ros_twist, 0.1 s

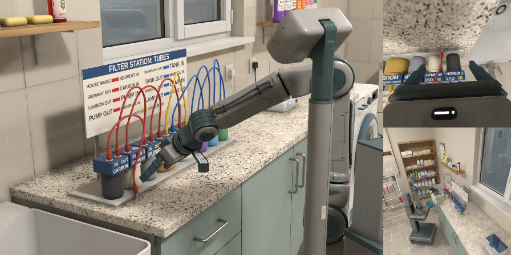R 386 349 1010, 61 38 -70, -54 84 -1, 110. Base. Camera -928 884 1523, 86 -43 -26, -45 -89 -2

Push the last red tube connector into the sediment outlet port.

twist: {linear: {x: 0.000, y: -0.001, z: -0.020}, angular: {x: -0.04, y: 0.08, z: 0.01}}
gripper: {position: 0.110}
cmd_vel: {linear: {x: 0.000, y: 0.000}, angular: {z: 0.00}}
